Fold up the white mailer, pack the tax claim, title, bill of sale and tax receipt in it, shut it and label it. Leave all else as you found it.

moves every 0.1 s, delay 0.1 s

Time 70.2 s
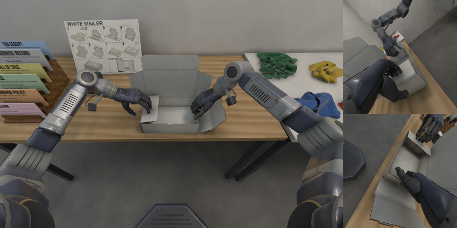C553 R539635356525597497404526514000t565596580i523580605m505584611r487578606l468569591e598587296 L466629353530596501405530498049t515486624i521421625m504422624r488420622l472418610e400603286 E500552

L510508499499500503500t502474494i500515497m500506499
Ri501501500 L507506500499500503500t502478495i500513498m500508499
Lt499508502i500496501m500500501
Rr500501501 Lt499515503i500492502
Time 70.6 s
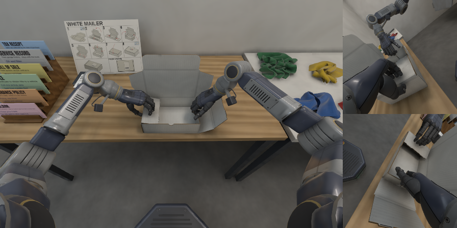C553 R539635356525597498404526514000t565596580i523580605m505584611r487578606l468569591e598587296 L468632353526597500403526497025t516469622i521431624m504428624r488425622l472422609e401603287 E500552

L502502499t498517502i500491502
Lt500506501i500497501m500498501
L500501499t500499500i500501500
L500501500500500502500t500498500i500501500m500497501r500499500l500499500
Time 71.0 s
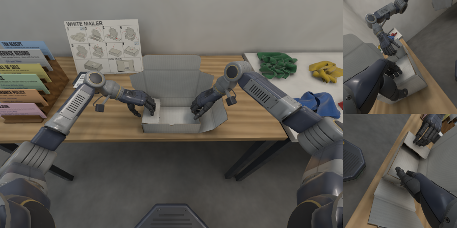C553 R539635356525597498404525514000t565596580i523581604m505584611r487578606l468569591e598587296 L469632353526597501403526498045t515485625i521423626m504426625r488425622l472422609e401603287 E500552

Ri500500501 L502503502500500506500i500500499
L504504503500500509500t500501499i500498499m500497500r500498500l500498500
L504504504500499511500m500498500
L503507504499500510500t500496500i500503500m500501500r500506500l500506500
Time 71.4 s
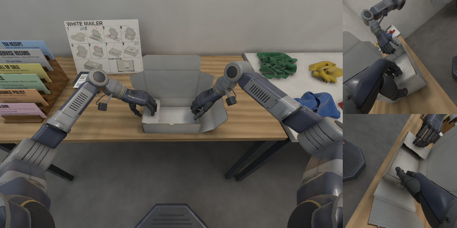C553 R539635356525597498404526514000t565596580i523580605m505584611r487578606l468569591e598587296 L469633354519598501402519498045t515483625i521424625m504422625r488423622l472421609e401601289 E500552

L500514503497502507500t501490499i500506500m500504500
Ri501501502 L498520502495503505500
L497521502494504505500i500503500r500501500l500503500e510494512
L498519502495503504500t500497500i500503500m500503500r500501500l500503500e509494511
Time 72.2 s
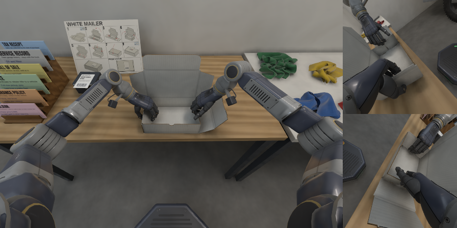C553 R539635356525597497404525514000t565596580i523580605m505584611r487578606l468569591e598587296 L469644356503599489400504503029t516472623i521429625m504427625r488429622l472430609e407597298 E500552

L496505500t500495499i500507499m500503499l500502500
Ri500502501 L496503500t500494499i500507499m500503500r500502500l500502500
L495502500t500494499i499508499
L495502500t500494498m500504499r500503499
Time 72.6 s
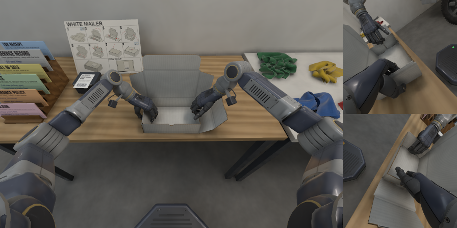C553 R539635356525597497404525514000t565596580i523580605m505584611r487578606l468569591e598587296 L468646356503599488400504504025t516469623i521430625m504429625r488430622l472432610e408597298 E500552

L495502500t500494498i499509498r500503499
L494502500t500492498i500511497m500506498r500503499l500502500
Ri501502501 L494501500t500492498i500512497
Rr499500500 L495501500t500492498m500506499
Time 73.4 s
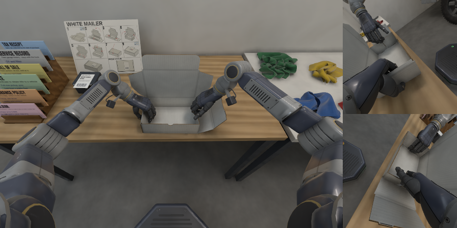C553 R539633355524597496405525518000t565596580i524582606m505584611r486578606l468569591e599586295 L466646356503599487400504504016t516465622i521434625m504433625r488433621l472435610e407597297 E500552

R479465492505521509500i499499499r501500500 Lt501486495i499513496
R467476488505522510500i499499499e504504494 Lt501484494i500514495m501506498l500502500
R458484485505522510500i500499499e499506498 Lt502483494i500514496m501507498
R454489484505522510500 Lt502482494i499515496r500502500
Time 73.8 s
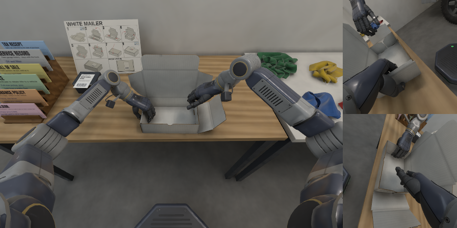C553 R530621353511599498412511545000t565596580i523581605m505584611r487578606l468569591e602587292 L466646356503599488400503504015t516464622i521435625m504434625r487434621l472436610e407597297 E500552

R453491484505521510500 Lt502481493i499516495
R460492486504518508500 L500500499t502479492i499517494m500508497r500503500l500501500
R473494491503512506500
R486497495502507503500 Lt502479491i499517494r501504499l500502500
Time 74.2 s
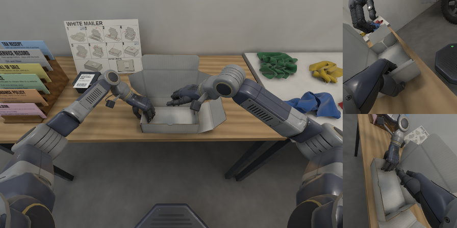C553 R511617347498600504429496570000t565596580i523580605m505584611r487578606l468569591e598591294 L466646356503599488400503504013t516463622i521435625m504435625r487435621l472437610e407597297 E500552

hold
hold
R501500499
hold
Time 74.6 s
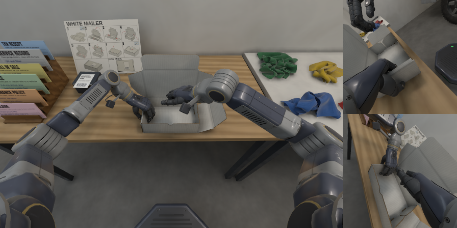C553 R507616346496600506434493574000t565596580i523580605m505584611r487578606l468569591e596592295 L466647356503599487400503504011t516462622i521436625m504436625r488436621l472438610e407597297 E500552

hold
hold
R500499498 L500499499
Lt501481493i499518494m500508497r500503499l501501499
hold
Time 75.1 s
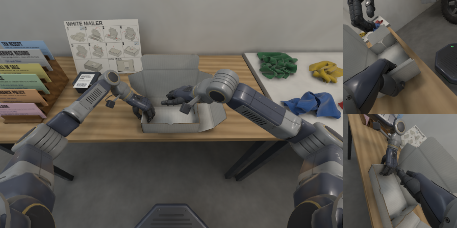C553 R507616345496600506434493574000t565596580i523580605m505584611r487578606l468569591e596592295 L466646356503599487400504504011t516462622i521436625m504436625r488437621l472439609e407597297 E500552

hold
L499499499
hold
Rt506493505i499502506m500501501
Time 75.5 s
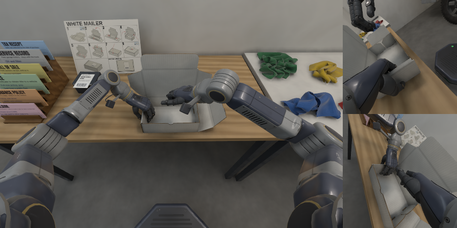C553 R507616345496600506434493574000t565596580i523580605m505584611r487578606l468569591e596592295 L465646356503599487400503504011t516462623i520436625m504436625r488437621l473439609e407597297 E500552

Rt512466522i499509515m500505505r500503503l500501502
Rt497435538i499522517m499512510r500512511l501509510
Rt461414538i499522511m499518511r501519514l503525513
Rt443425521i499513504m499512507r501522510l502534505
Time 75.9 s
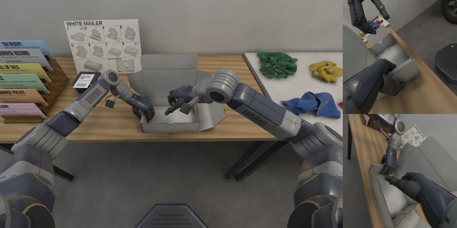C553 R507616345496600506434493574032t571549611i522599623m505594620r487587615l469575599e596592295 L465646356503599488400503504011t516462623i520436625m504436625r488437621l473439609e407597297 E500552

Rt458456505r501513504l502525499
Rt477480497m500504502r500505501l502509498
Rt491493498r500503500
hold
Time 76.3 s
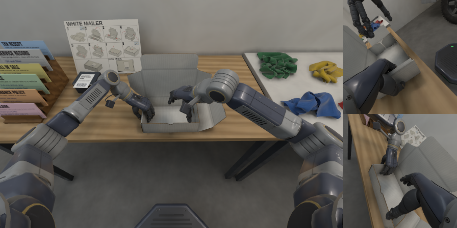C553 R507616345496600506434493574096t519490624i522606624m504605625r488605621l471605602e596592295 L465646356503599487400503504011t516462623i520436625m504436625r488437621l473439609e407597297 E500552

R500501500500499500500t497503501i499497501m500496500r500496500l500498501
R501509505501491499500t499504501i499495501m500495500r500494500l500497502e503499498
R502518510502481498500t499507501i500493501m500493500r500492500l500495503
R501524512503476497500i500494501m500490500r500494500l500493504
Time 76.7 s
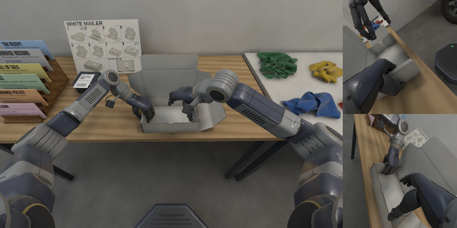C553 R507619347497600506426493567096t515491624i521601625m504602625r488601621l472602604e596592295 L465646356503599488400503504011t516462623i520436625m504436625r488437621l473439609e407597297 E500552

R499528510503475496500t500508500i500492500m500493500r500492500l500492504
R498529509504476496500t500509500i500489500m500489500l501491504
R498528509504476496500i500490500m500493500r500492500l501495502
R498528508504476496500t500507499i500490500m500488500r500488500l500490501
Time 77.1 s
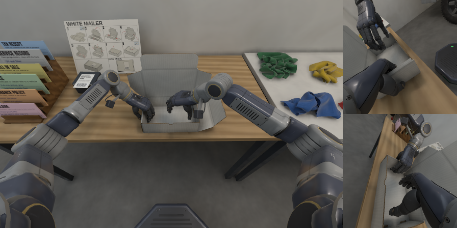C553 R507631352499600510407496536073t515502625i521590626m504590626r488592621l472592608e595594295 L465646356503599488400503504011t516462623i520436625m504436625r488437621l473439609e407597297 E500552

R498527507504477496500t500510500i500496500m500495500r500489500l500495501 Lt501481492r500501500
R499523505503484497500t500510500i500497500m500495500r500495500l500496500e489502507
R500518503501492498500t500504500i500496500m500497500r500498500l500498500
R500515500501497499500t500498500i500501500m500499500
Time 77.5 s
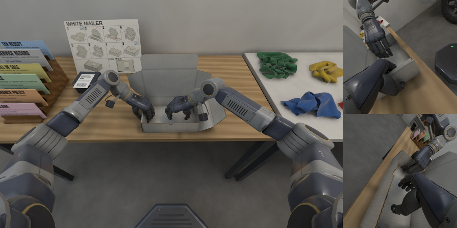C553 R506642355501599514400500508055t515512625i521583626m504582626r488581621l473585609e590596298 L465646356503599488400503504011t516462622i520436625m504436625r488437621l473439609e407597297 E500552

R500515499t500504500i500498500m500498500
R501515499t500502500
R500514499t500504500i500497500
R502515499t500500499
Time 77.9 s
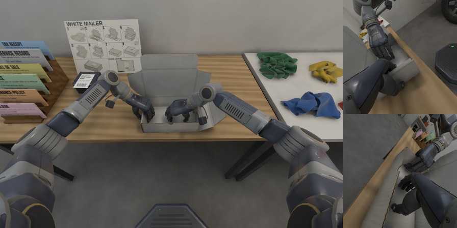C553 R506647356500599515400499507052t515513624i520581625m504580626r488581621l472583609e588599297 L465647356503599488400503504011t516462622i520436626m504436625r488437621l473439609e407597297 E500552

R502517499t501501500i501499500
hold
hold
L500500500
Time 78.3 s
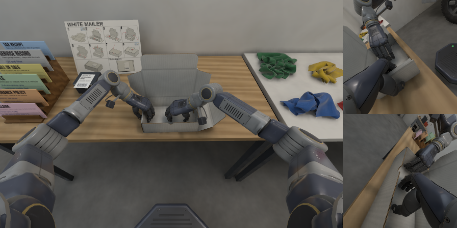C553 R505647357500599515400498507053t514512624i520580625m504580626r488581621l472583609e588599298 L465647357503599488400503504011t515462622i520436625m504437625r488437621l473439609e408597298 E500552

Rt502503501 L499500499
L498500499
R503517499t502504501 L497500500t502481492i500520492m501508497r500502500
hold
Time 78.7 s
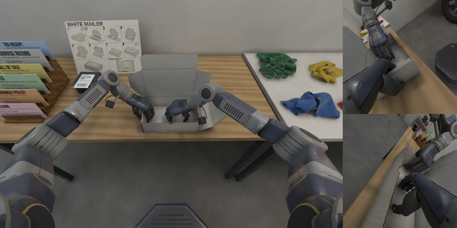C553 R505647357500599515400499507052t514512624i521580625m504580626r488581621l472583609e588599298 L465647357503599488400504504010t515461622i520436625m504437625r488437621l473439609e407597298 E500552

Ri502499501
Rt502504500 Lt502483493r500503499
hold
Ri501499501
Rt502505500
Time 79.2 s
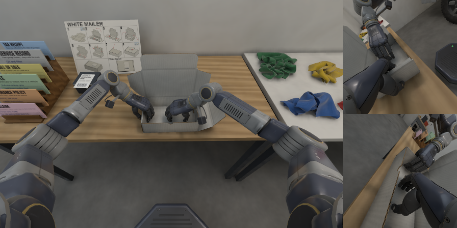C553 R505647357500599515400499507052t515513624i521580625m504580626r488581621l472583609e588599298 L465647357503599488400504504009t515461622i520437625m504437625r488438621l473439609e407597298 E500552

hold
hold
L497500499
hold
Ri501498501 L496500500
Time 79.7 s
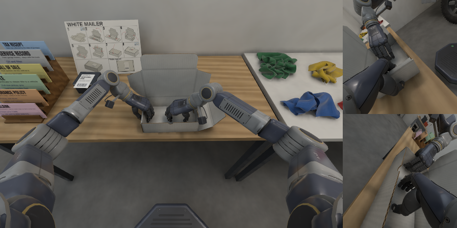C553 R505647357499599515400498507052t515513624i521580625m504580626r488581621l472583609e588599298 L465647357503599488400504504009t515461622i520437625m504437625r487438621l473439609e407597298 E500552

hold
Rt502505501 L496500499
hold
Ri500498500
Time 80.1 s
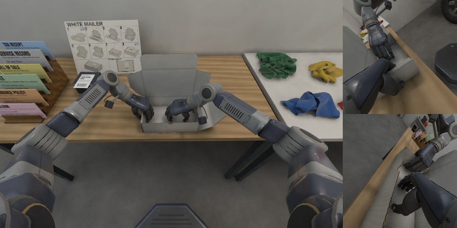C553 R505647357499599515400498507052t515513625i521580626m504580626r488581621l472583609e588599298 L464647357503599488400504504008t515460622i520436625m504437625r487438621l473439609e407597298 E500552

hold
Ri500497500 Lt502485494i500521492m500508497l499500500
Rt502505500
hold
Rt502506499
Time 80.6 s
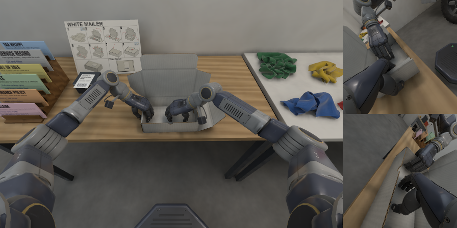C553 R505647357500599515400499507052t515513625i521580626m504580626r488581621l472583609e587599298 L464647357503599488400504504008t515460622i520437625m504437625r487438621l472439609e407597298 E500552

hold
L496500500
L495500500
R502517499499500498500 L494500500
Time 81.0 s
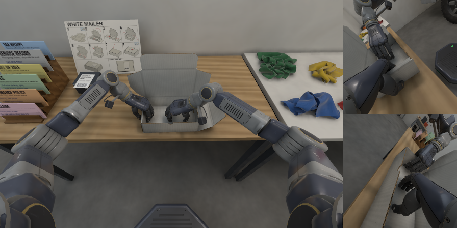C553 R505647357499599515400498507052t515513624i521580625m504580626r488581621l472583609e587599298 L464647357503599488400504504007t515459622i520437625m504437625r487438621l472439609e407597298 E500552

L494501500
Ri501496500 Lt502487495l500501500
Rt502506500
hold
Rt502507500i501495500
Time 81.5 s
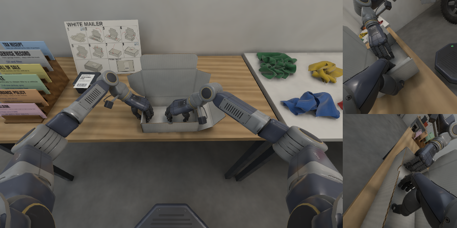C553 R505647357499599515400498507052t515513624i521581625m504580626r488581621l472583609e587599298 L464647357503599488400504504007t515459622i520437625m504437625r487438621l472439609e407597298 E500552

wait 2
L494500500
Rt502507501 L493499500
Ri500494501 L493498500
L493497500
Ri500493500
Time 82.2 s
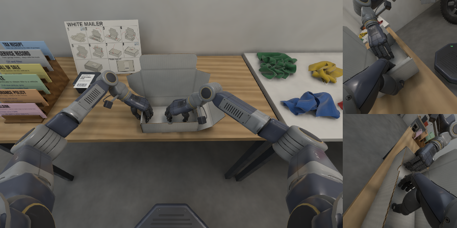C553 R505647357500599515400499507051t515515625i521582626m504580626r488581621l472583609e587599298 L463647356503599488400504505006t515458621i519437625m504437625r487438621l472440609e407597297 E500552

Ri500492500 Lt502489496i501522491m501509496r500503499l500501500
Rt503505500i500492499
Rt503504500i500491499 Li500521491
Lt500489496i498520492
